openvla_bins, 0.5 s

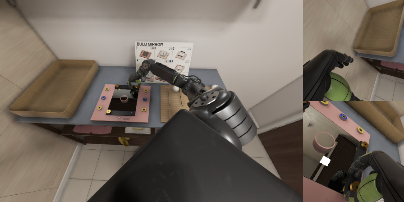R -124 -105 773, -1 57 82, -99 -10 6, 34, tips 14 21 125, 24 71 125, 6 71 125, -10 40 66, -22 39 59. L -487 64 160, 0 57 82, 69 59 -41, 96, tips 15 12 123, 21 -106 124, 4 -106 125, -13 -107 122, -28 -104 102. Base. Head -44 55. Camera 619, 0 -57 -82

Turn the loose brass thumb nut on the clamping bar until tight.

133 113 138 128 128 128 95 128 126 128 128 130 128 128 128 128 128 128 128 128 128 128 127 128 128 128 128 128 255 128 128 128 128 128 128 128 128 128 128 128 128 128 128 128 128 128 128 128 128
